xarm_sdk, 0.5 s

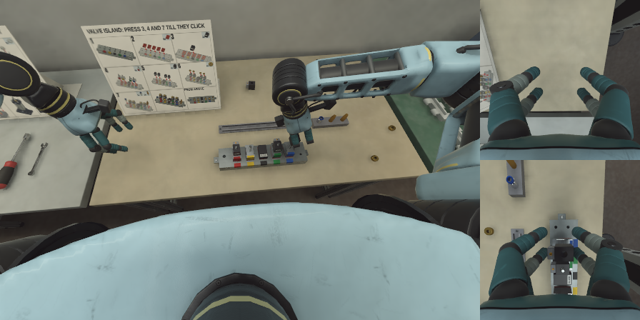R 367 -221 136, 0 -43 -90, -100 0 0, 35, tips 19 -26 131, 19 25 131, -19 27 131, -19 -26 131. L 388 321 165, 0 -22 -98, -100 2 0, 58, tips 19 37 131, 19 -37 131, -19 -36 131, -19 37 131. Base. Camera 112 -5 570, 39 -4 -92, -9 -100 0
right.set_servo_cartesian([367.0, -221.0, 136.4, 180.0, -25.2, -90.2])
right.set_gripper_position(263)
right.move_thumb(18.6, -25.8, 131.3)
right.move_index(18.6, 25.0, 131.1)
right.move_middle(-18.6, 26.9, 131.4)
right.move_ring(-18.6, -26.2, 131.3)
left.set_servo_cartesian([388.1, 321.2, 165.4, -179.8, -12.5, -91.3])
left.set_gripper_position(439)
left.move_thumb(18.6, 37.1, 131.2)
left.move_index(18.6, -36.8, 131.3)
left.move_middle(-18.6, -36.3, 130.8)
left.move_ring(-18.6, 36.8, 131.0)
base.move(0.0, 0.0, 0.0)

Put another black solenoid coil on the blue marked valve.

right.set_servo_cartesian([367.3, -222.4, 126.7, 179.9, -25.3, -90.7])
right.move_thumb(18.6, -25.9, 131.3)
right.move_index(18.6, 25.3, 131.1)
right.move_middle(-18.6, 11.4, 127.5)
right.move_ring(-18.6, -11.4, 127.4)
left.set_servo_cartesian([388.0, 321.3, 165.2, -179.8, -12.4, -91.3])
left.set_gripper_position(442)
left.move_thumb(18.6, 36.7, 131.1)
left.move_index(18.6, -36.6, 131.3)
left.move_middle(-18.6, -36.2, 130.7)
left.move_ring(-18.6, 37.1, 131.1)
base.move(0.1, 0.2, 0.0)
